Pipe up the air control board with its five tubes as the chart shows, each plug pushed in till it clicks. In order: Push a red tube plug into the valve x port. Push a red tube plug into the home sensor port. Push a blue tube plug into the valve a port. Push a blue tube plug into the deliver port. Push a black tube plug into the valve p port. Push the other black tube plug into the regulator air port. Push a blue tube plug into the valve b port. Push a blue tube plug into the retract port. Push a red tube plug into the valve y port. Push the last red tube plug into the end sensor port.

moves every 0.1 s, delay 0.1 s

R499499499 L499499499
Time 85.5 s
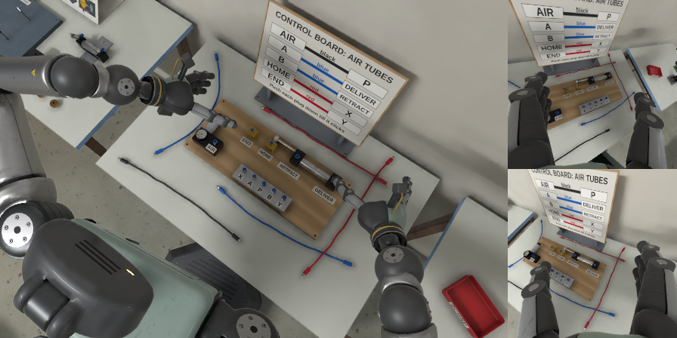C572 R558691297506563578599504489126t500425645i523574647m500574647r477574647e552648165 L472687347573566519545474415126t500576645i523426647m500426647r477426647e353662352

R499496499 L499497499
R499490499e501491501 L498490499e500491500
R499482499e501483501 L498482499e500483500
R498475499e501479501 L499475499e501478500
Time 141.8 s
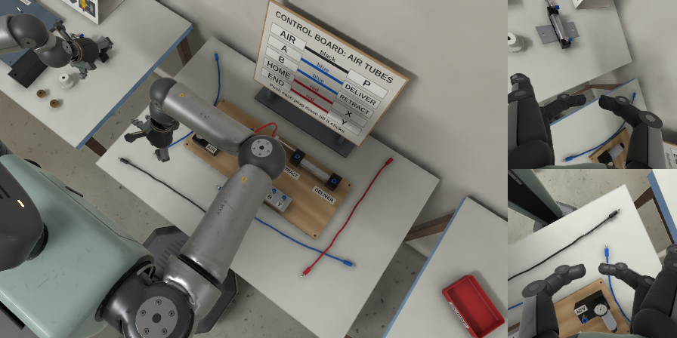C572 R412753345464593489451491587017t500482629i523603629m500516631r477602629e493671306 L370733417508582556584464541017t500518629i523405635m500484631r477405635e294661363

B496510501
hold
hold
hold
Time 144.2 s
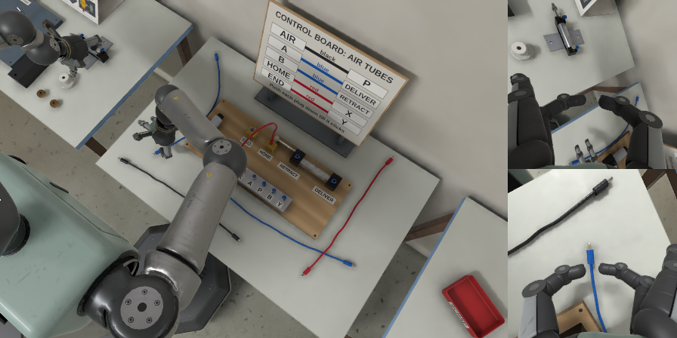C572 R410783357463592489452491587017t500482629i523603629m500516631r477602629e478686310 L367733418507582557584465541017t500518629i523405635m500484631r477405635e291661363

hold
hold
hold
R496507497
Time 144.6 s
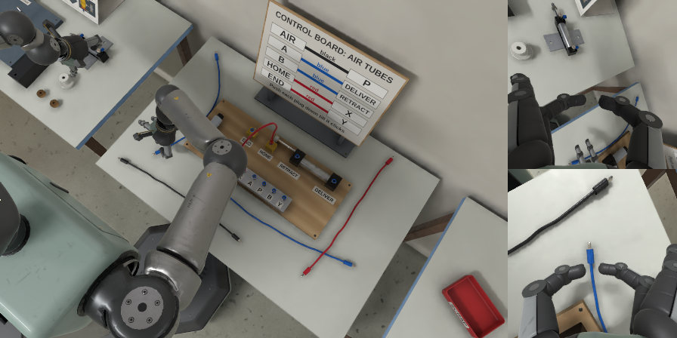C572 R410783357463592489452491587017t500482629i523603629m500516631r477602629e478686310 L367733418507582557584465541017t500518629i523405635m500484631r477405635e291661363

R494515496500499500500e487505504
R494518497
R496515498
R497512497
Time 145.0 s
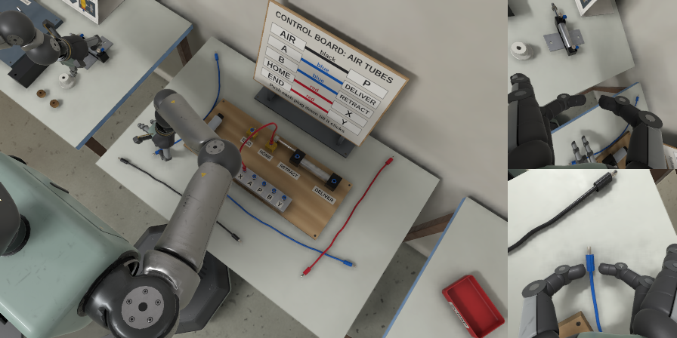C572 R407791356463592489451491587017t500482629i523603629m500516631r477602629e473689310 L366733418507582557584465541017t500518629i523405635m500484631r477405635e291661363

R499508498
R500504498
hold
hold
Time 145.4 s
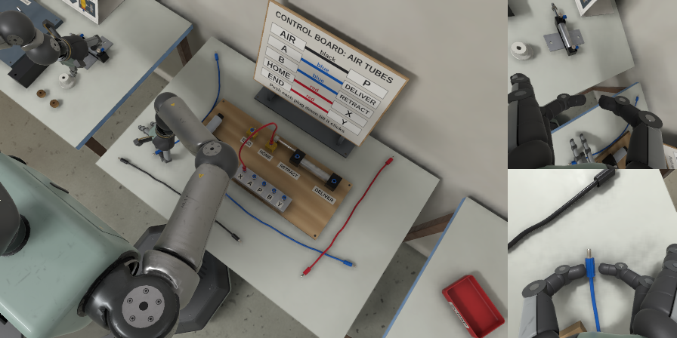C572 R407793356463592489451491587016t500482628i523603629m500516631r477602629e472690310 L367733417507582557584465541017t500518629i523405635m500484631r477405635e291661363

hold
Rt500503501m500496500
Rt500504501m500495500
Rm500495500
Rt500504501m500495500
Rt500499500m500499499
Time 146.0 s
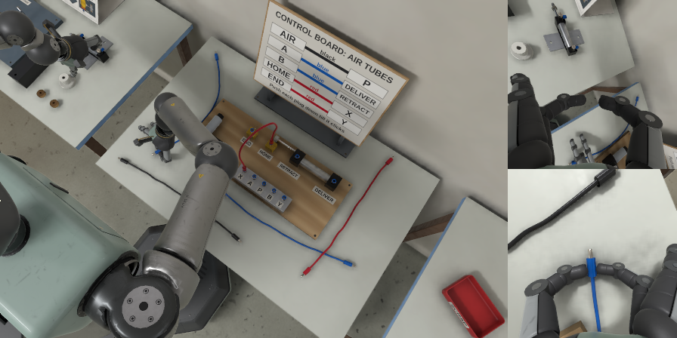C572 R407793356463592489451491587009t500485629i523603629m500512631r477602629e472690310 L367733417507582557584465541017t500518629i523405635m500484631r477405635e291661363

Rt500503497i500497502m500491494r500498502
Rt500509494i500494505m500483488r500494505
Rt500513492i500494505m500478484
Rt500511493i500494505m500482488r500494505
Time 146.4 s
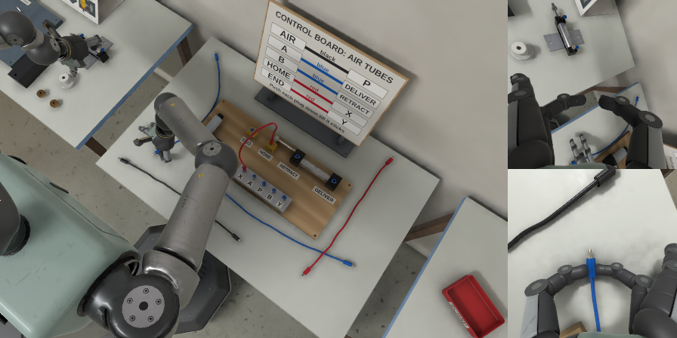C572 R407793356463592489451491587007t500486628i523599632m500510629r477599632e472691310 L366733418507582557584465541017t500518629i523405635m500484631r477405635e291661363

Rt500513492i500494505m500480487r500494505
Rt500512493i500493505m500481488r500494505
Rt500509495i500493504m500485492r500494505
Rt500511494i500493504m500483490r500492506
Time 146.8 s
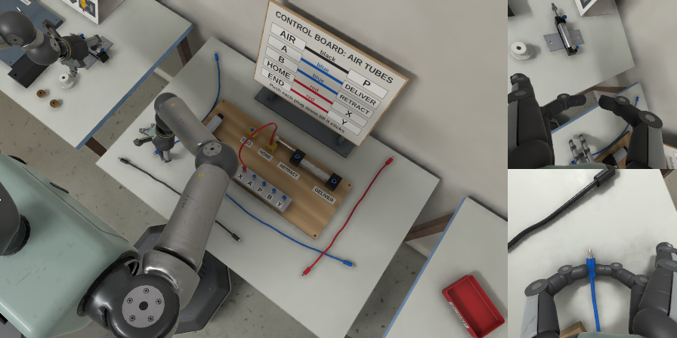C572 R407793356463592489451491587006t500486628i523592638m500510630r477597634e473691310 L366733418507582557584465541017t500518629i523405635m500484631r477405635e291661363

R500498498t500513492i500493504m500480487
R500495498t500514491i500493504m500479485
R501489498t500515491i500493504m500478485
R501480497t500514492i500493504m500480487r500495503
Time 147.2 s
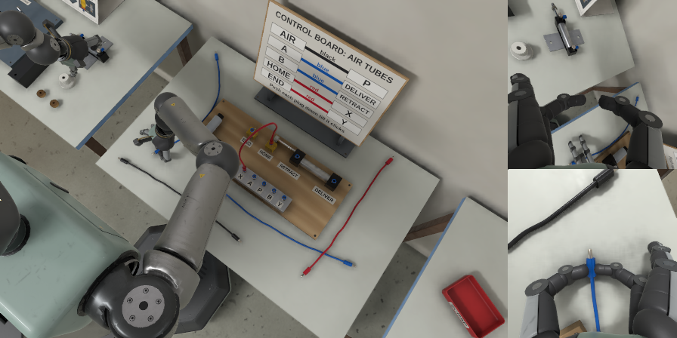C572 R407791356463592489451491587006t500486628i523584642m500510630r477592638e474689310 L366733418507582557584465541017t500518629i523405635m500484631r477405635e291661363

R496473492501500500500t500510494i500494503m500485491r500497502
R487470484502499500500t500507496i500495502m500489494
R479473475507495501500i500498501r500497502
R475477471516490502500r500499501
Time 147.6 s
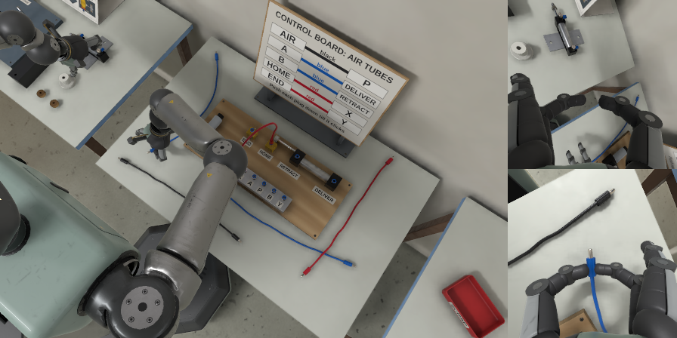C572 R402779350463593493449486585006t500486629i523576646m500510631r477588641e481686309 L367733418507582557584465541017t500518629i523405635m500484631r477405635e291661363

R476481469523487502500t500508495m500487493e525496489
R479482468526486502500t500509494m500485491r500502499e522495490
R487482467527485500500t500511493i500500499m500483489e521497489
R497481467527485498500t500512492m500481488e523497487
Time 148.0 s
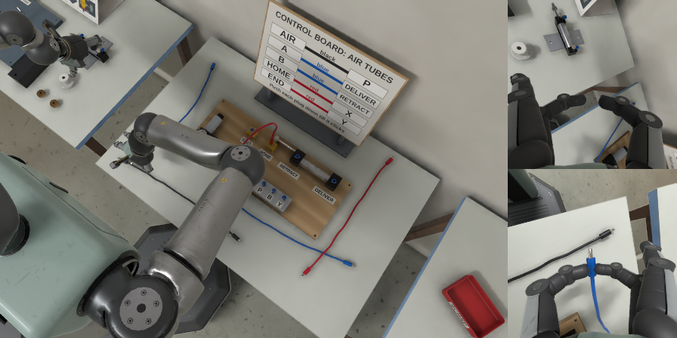C572 R394772339461591516436461566006t500486629i523577646m500510631r477587641e491684304 L366733417507582557584465541017t500518629i523405635m500484631r477405635e291661363

R508481469527486496500t500513491m500479486e526496484
R519483472527487495500i500501500m500480487e532498477
R525486478525488494500t500509494i500499501m500485491r500499500e534500472
R525489485522490493500t500508495m500488493e532503470
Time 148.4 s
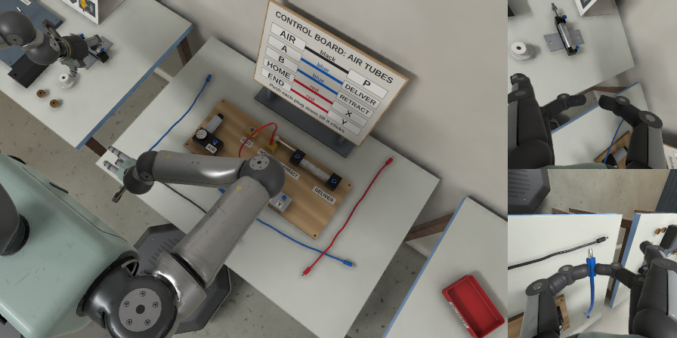C572 R400763326460580546421445527006t500486629i523577645m500510631r477588641e504683294 L367733417507582557584465541017t500518629i523405635m500484631r477405635e291662363

R523492489519492493500t500509494i500499500m500486492e528505469
R521494490518493493500r500496502e525508468
R521495492517493493500r500494503e521511468
R521495494517494493500t500511493i500501500m500483490
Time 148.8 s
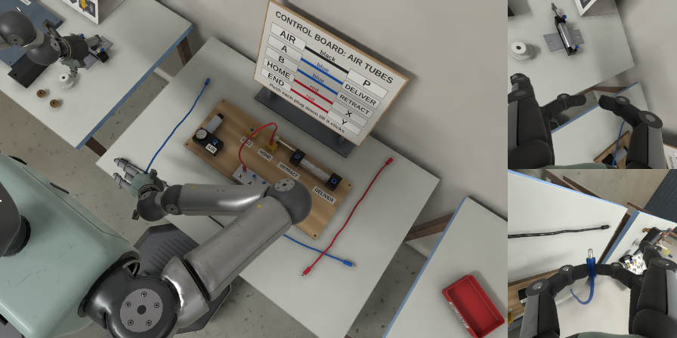C572 R409761323462571560414449507006t500486629i523576645m500510631r477586641e515686281 L367733418507582557584465541017t500518629i523405635m500484631r477405635e291661363

R522495495517495492500t500512492m500481488r500495502
R525496496518495491500t500514491i500501500m500479486r500496502
R526496497520495490500t500515490m500477484r500496502
R528497497521495488500e508527451
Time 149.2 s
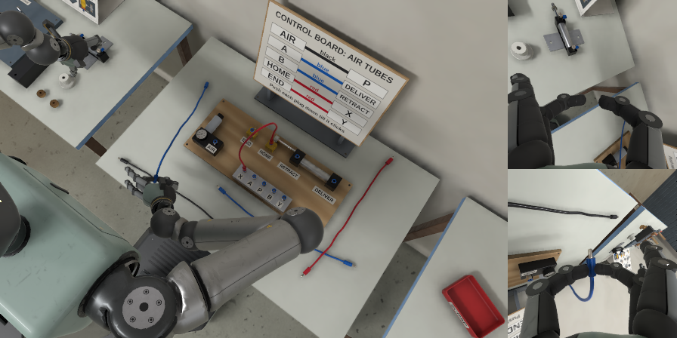C572 R420759322465557575408462486006t500486629i523577645m500510631r477579645e520696266 L367733417507582557584465541017t500518629i523405635m500484631r477405635e291661363

R533497498524496485500e508527437
R539497498525497483500t500514491m500479486e507520430
R544498499522498484500t500515489m500477484e507506436
R549499502517499487500t500514490m500479486e509492441
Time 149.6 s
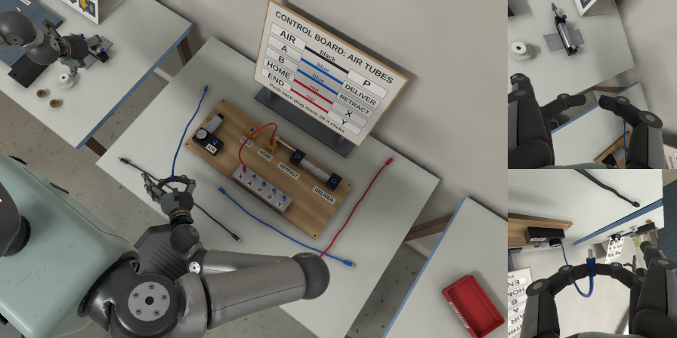C572 R437757322473537589404491474006t500486629i523577645m500510631r477578645e523703238 L367733417507582557584465541017t500518629i523405635m500484631r477405635e291661363

R556500506509499493500t500511492i500499500m500483489r500499500e510479444
R561501508t500508495i500498501m500489494r500498501e511470452
R563502508t500507495i500499500r500499500
R563502509
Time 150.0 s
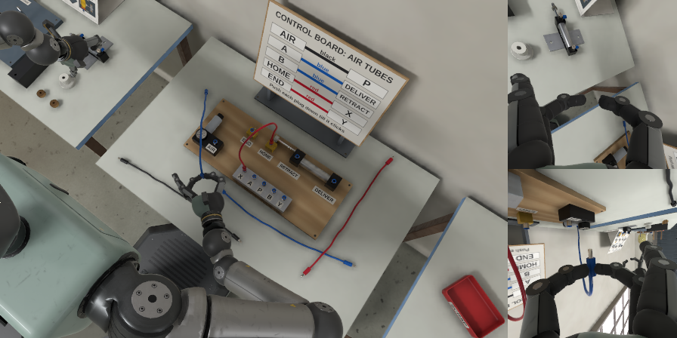C572 R463758325474531591404500473006t500486629i523576646m500510631r477576646e527692218 L367733417507582557584465541017t500518629i523405635m500484631r477405635e291661363

R561503509i500501500r500501499
R556506508
R544509506
R531512504
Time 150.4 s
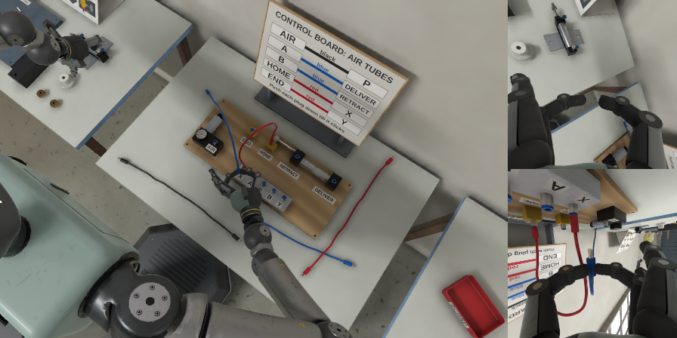C572 R485760328474531591404500472006t500486629i523577646m500510631r477577645e529685214 L367733417507582557584465541017t500518629i523405635m500484631r477405635e291661363

R517516502
R508517501
R502513500500501500500
R500507499
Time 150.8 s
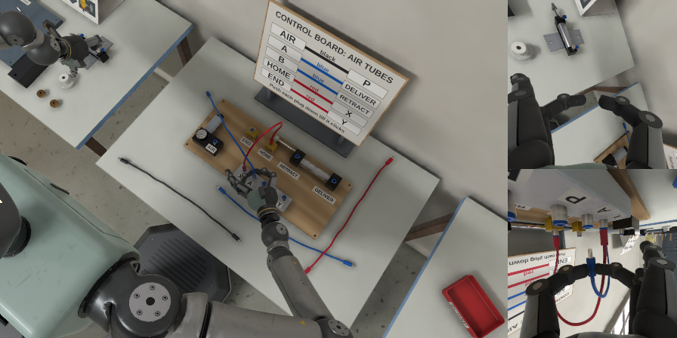C572 R492767330474531591404499472006t500486629i523577646m500510631r477577645e529688217 L367733417507582557584465541017t500518629i523405635m500484631r477405635e291661363

hold
R499500499
hold
hold
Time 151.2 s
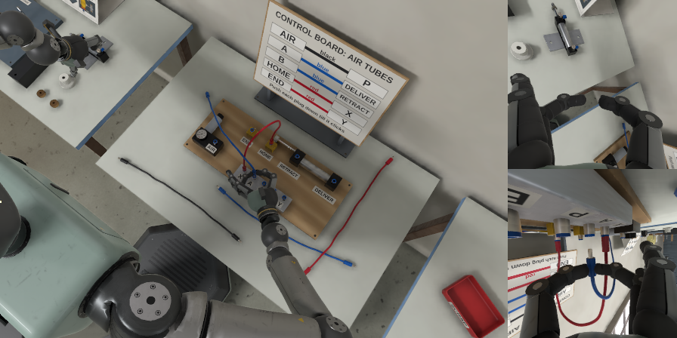C572 R491768330474531591404499473006t500486629i523577646m500510631r477577645e529688217 L367733417507582557584465541017t500518629i523405635m500484631r477405635e291661363

hold
hold
hold
hold
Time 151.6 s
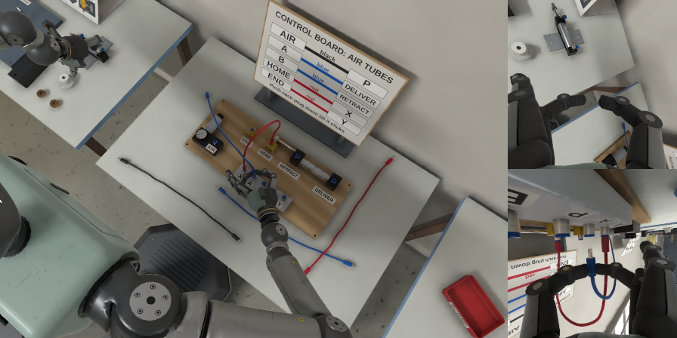C572 R491768330474531591404499473006t500486629i523577646m500510631r477577645e529688217 L367733417507582557584465541017t500518629i523405635m500484631r477405635e291661363

hold
hold
R499499499
hold
hold
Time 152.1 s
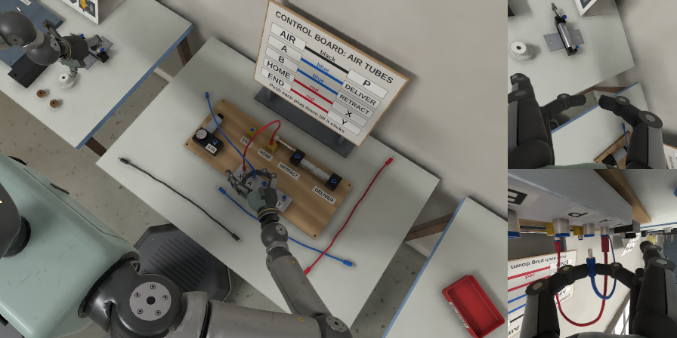C572 R491768330474531591404499473006t500486629i523577646m500510631r477577645e529688217 L367733417507582557584465541017t500518629i523405635m500484631r477405635e291661363

hold
R500504498501500503500
R500509498501500505500
R500508498
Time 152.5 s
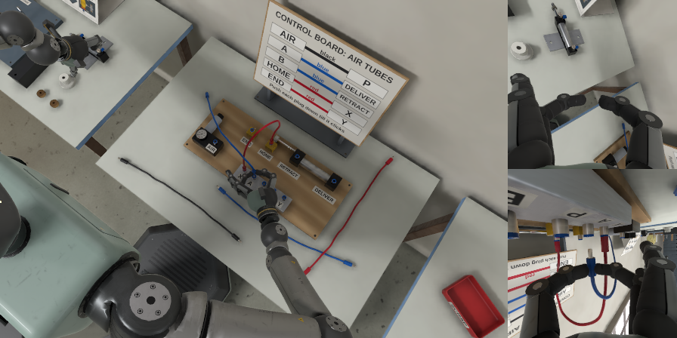C572 R491770329473530592404497473006t500486629i523577646m500510631r477577645e528690218 L367733417507582557584465541017t500518629i523405635m500484631r477405635e291661363

R500505499e500503506
R500504499e501501507
R500504499e500503505
R499505499
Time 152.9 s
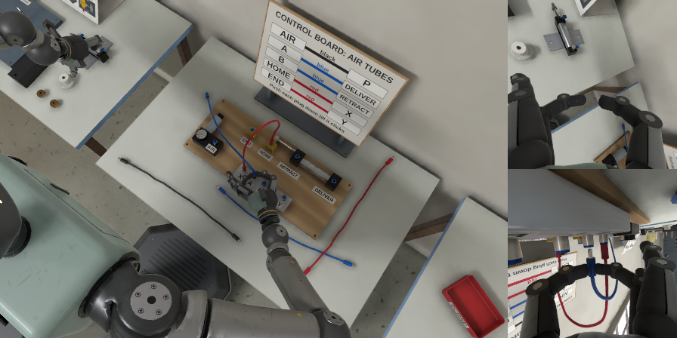C572 R491772329473529592404495473006t500486629i523577646m500510631r477577645e528691220 L367733417507582557584465541017t500518629i523405635m500484631r477405635e291662363

R500505499
Rt500508495m500488494
Rt500510494i500501499m500486492
Rt500511493m500484490
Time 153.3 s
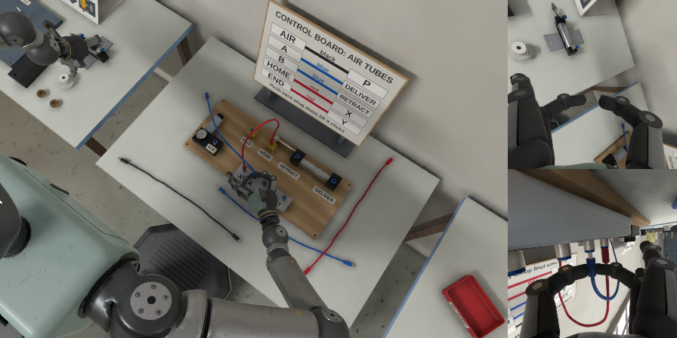C572 R491773329473529592404496473006t500486629i523577646m500510631r477577645e528692220 L367733417507582557584465541017t500518629i523405635m500484631r477405635e291662363

Rt500513492m500482488
Rt500514490m500479485
R499504498t500515490m500478485
R499507497
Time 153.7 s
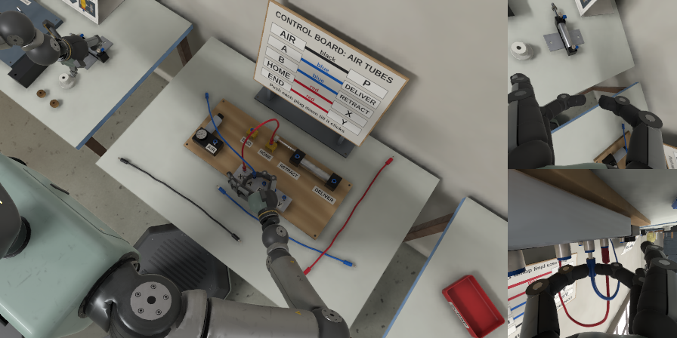C572 R491773329473529592404496473006t500486629i523578645m500510631r477577645e528692220 L367733417507582557584465541017t500518629i523405635m500484631r477405635e291662363

R500509497
R499509498
R499511497
R499513497
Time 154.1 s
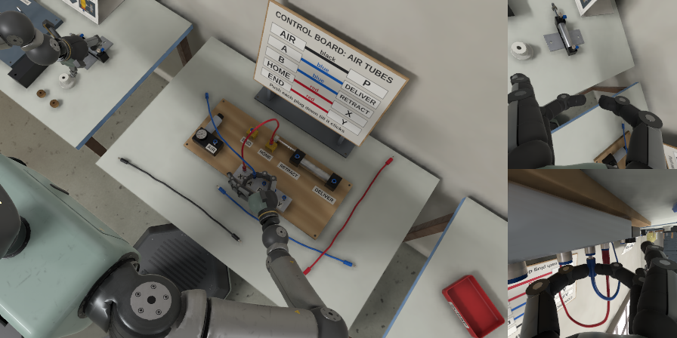C572 R491775330473528592404496473006t500487629i523578645m500510631r477577645e527693221 L366733417507582557584465541017t500518629i523405635m500484631r477405635e291662363

Rt500514491m500477483
R499509497
hold
hold
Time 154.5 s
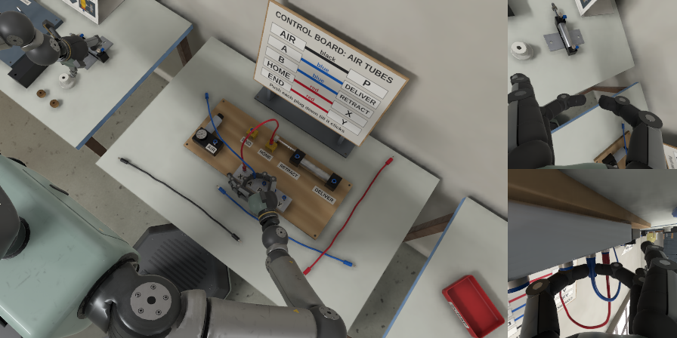C572 R491776329473528592404496473006t500487629i523578645m500510631r477577645e527694221 L367733417507582557584465541017t500518629i523405635m500484631r477405635e291662363

R499506497
R500503497
R500501497
R500499497
hold
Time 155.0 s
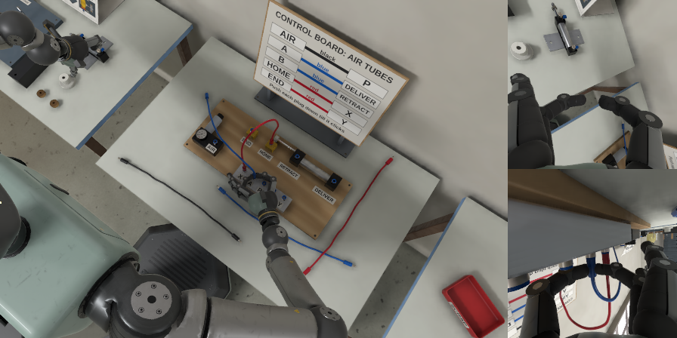C572 R491776329473530592404496473006t500487629i523578645m500510631r477577645e527693221 L367733418507582557584465541017t500518629i523405635m500484631r477405635e291662363

R499499498
Rt500511493i500499501m500481488r500499501 L499499498
Rt500508495i500497501m500487492r500498501
Rt500505497i500498501m500491495r500499501
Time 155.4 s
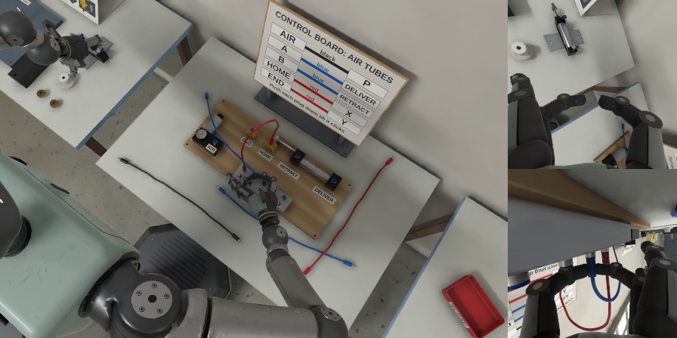C572 R491776329473529592404496473006t500486629i523576646m500510631r477576646e527693221 L367733417507582557584465541017t500518629i523405635m500484631r477405635e290662363

Rt500502499i500500499m500497499r500500499
Rt500500499i500502499m500500501r500501499
R500499499t500499500m500501500
hold
Rt500499500m500501499
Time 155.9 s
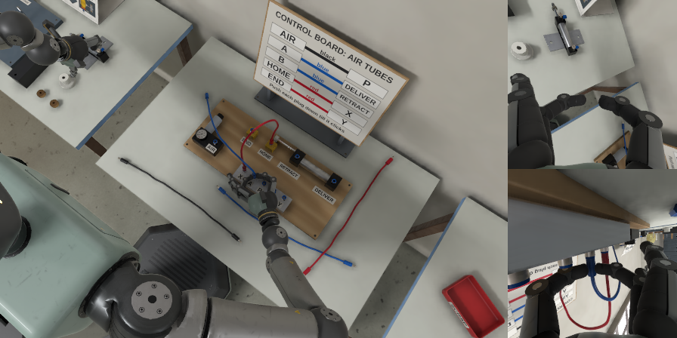C572 R491776329473530592404495473009t500485629i523578645m500511632r477577645e527693220 L367733417507582557584465541017t500518629i523405635m500484631r477405635e290662363

Rt500497499i500502499m500503499r500502499
Rt500494500i500509496m500507499r500509496
Rt500496499i500516491r500516492
Rt500499500m500503500r500519489
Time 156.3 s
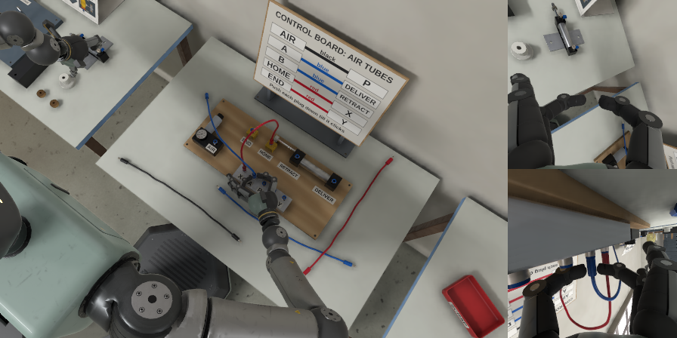C572 R491776329473529592404495473018t500481629i523585641m500516631r477584642e527693220 L367733417507582557584465541017t500518629i523405635m500484631r477405635e290662363

Ri500513491r500515490
Ri500510493r500511492
Ri500508494r500507495
Ri500505496
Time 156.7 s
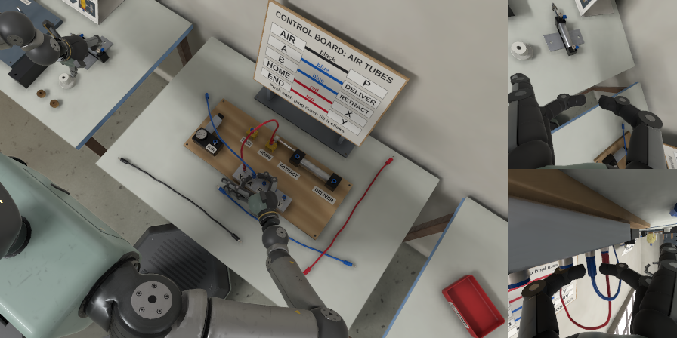C572 R491776329473529592404495473018t500482629i523600631m500517631r477602630e527693220 L367733417507582557584465541017t500518629i523405635m500484631r477405635e290662363

Rr500501499
Rr500501499
R500500496i500501499r500502498
R502499492
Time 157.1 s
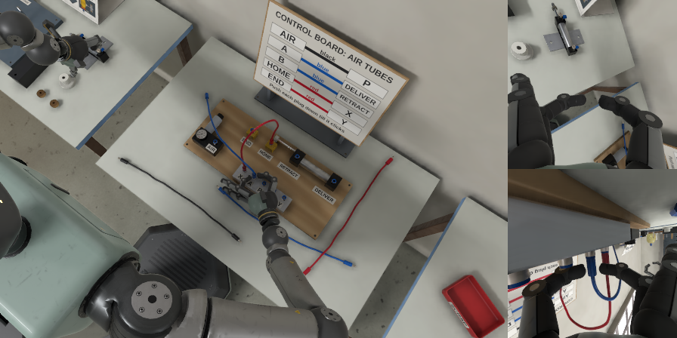C572 R491776329473529592404495473018t500482629i523602630m500517631r477601631e527693220 L367733417507582557584465541017t500518629i523405635m500484631r477405635e290662363

R503496487
R504492484r500503497
R503480487500500499500
R500466494500499496500
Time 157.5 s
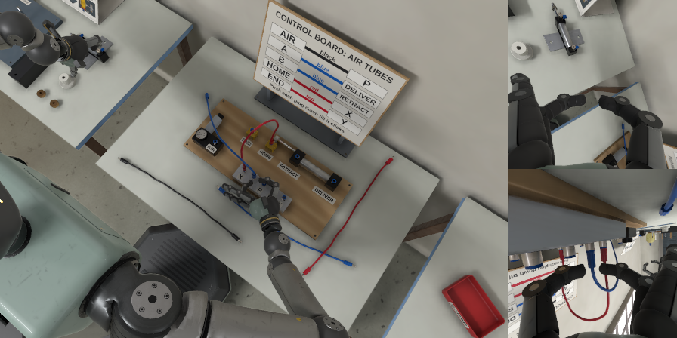C572 R493772323473530592404496473018t500482629i523602629m500517631r477601631e528689214 L367733417507582557584465541017t500518629i523405635m500484631r477405635e290662363

R497452503501497490500
R495444510502495484500e504468484
R493443513502493477500e503469487
R493445514502491473500
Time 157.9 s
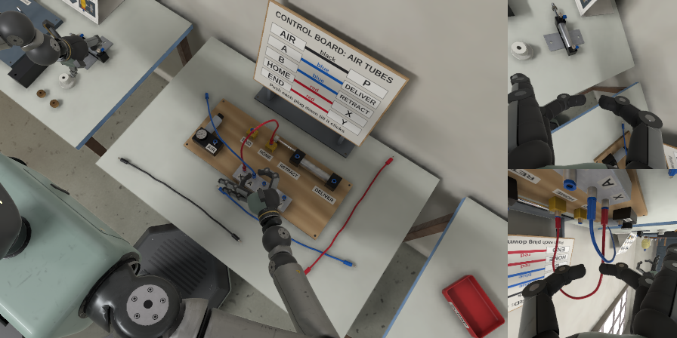C572 R491746327475535590409524465018t500482629i523602629m500517631r477601631e529676206 L367733417507582557584465541017t500518629i523405635m500484631r477405635e290661363

R493445515502490471500
R493447515501490472500
R492448516501490472500
R492448518502489472500
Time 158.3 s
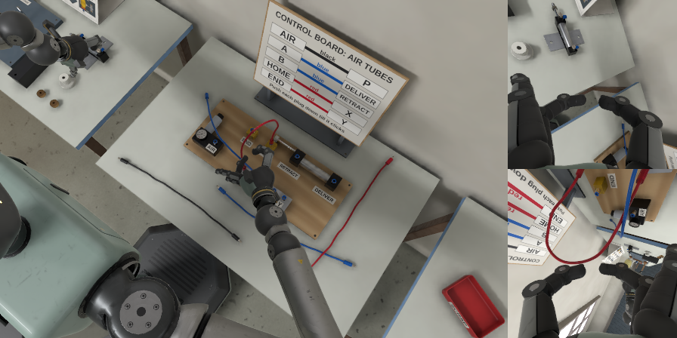C572 R488726334478543588430556455018t500482629i523602629m500517631r477601631e530667204 L367733417507582557584465541017t500518629i523405635m500484631r477405635e290661363

R491449522501488472500e509477524
R490451525500488472500
R488454530500487472500
R486460534500486473500
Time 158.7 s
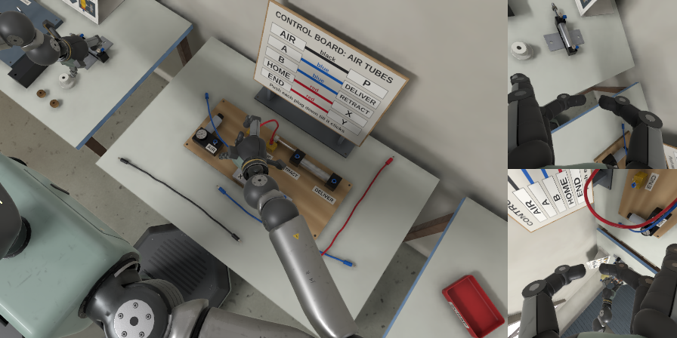C572 R484706345481550584469578446018t500482629i523602629m500517631r477601631e534656217 L367733417507582557584465541017t500518629i523405635m500484631r477405635e291661363

R485470541500486474500
R484482545500486474500e496470567
R484498546499486474500e491477567
R484510546499485474500e486483565
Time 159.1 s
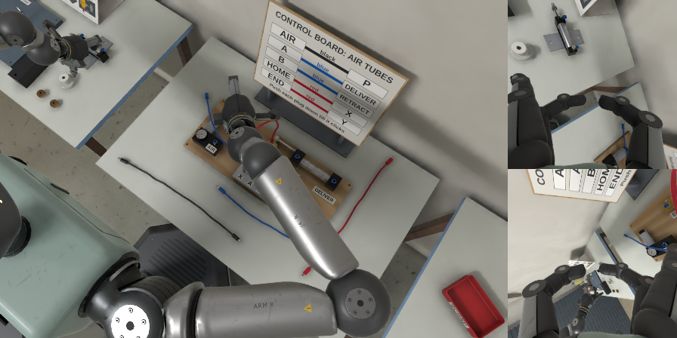C572 R478698364485558580514582444018t500482629i523602629m500517631r477601631e532644245 L367733417507582557584465541017t500518629i523405635m500484631r477405635e290661363

R483521543499484475500
R483528540499483475500
R483535534499483475500
R483539530499483475500
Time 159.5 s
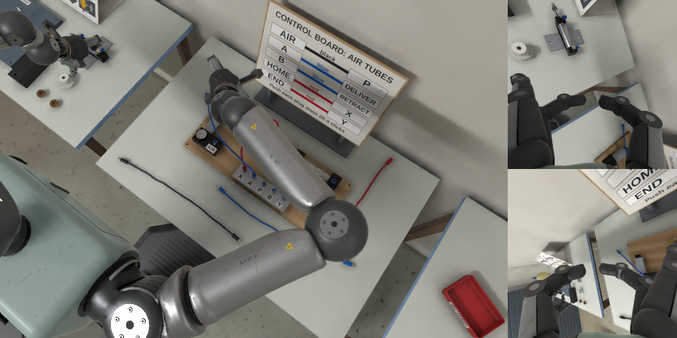C572 R470713384489565575562564454018t500482629i523602629m500517631r477601631e524642270 L366733418507582557584465541017t500518629i523405635m500484631r477405635e290661363

R482542525498482476500e474505545
R482545519497482477500e472507542
R482546515498482477500e471510539
R482548512498481477500
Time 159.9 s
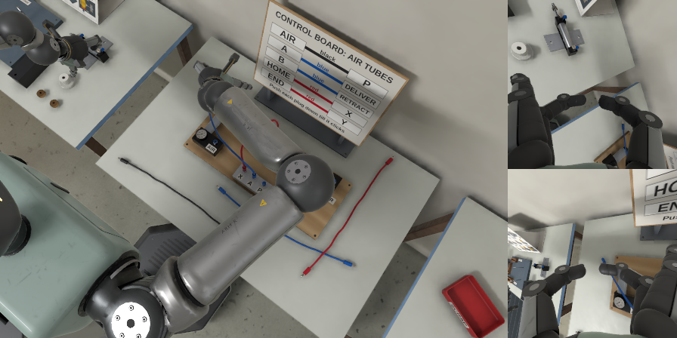C572 R463730393492571570587539470018t500482629i523602629m500517631r477601631e512645289 L366733418507582557584465541017t500518629i523405635m500484631r477405635e290661363

R482548509497480478500
R482549507496480478500
R482549507496479478500
R483549508496479479500
